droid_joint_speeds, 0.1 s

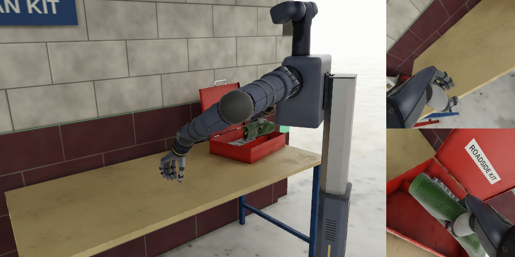R joints 47 94 -86 108 29 -32 68, 406 -533 165, -3 -13 -99, 97 -23 0, 6, tips 18 40 122, 21 61 124, 4 61 124, -13 70 121, -28 78 109. L joints 49 88 -79 116 62 -28 18, 432 371 195, -1 1 -100, -92 39 1, 24, tips 15 -27 124, 21 -66 125, 4 -66 125, -12 -67 121, -28 -69 109. Torso joints 873. Base. Camera -227 1323 697, 50 -83 -25, -86 -50 -4

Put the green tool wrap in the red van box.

[-0.04, 0.03, -0.03, -0.12, 0.01, 0.16, -0.03, 1.00, 0.000, 0.000, 0.000, 0.000, 0.000, 0.000, 0.000, 0.000, 0.000, 0.000, 0.000, 0.000, 0.000, 0.000, 0.000, 0.00, 0.00, 0.00, 0.00, 0.00, 0.00, 0.00, 0.75, 0.000, 0.000, 0.000, 0.000, 0.000, 0.000, 0.000, 0.000, 0.000, 0.000, 0.000, 0.000, 0.000, 0.000, 0.000, 0.000, 0.000, 0.000, 0.00]
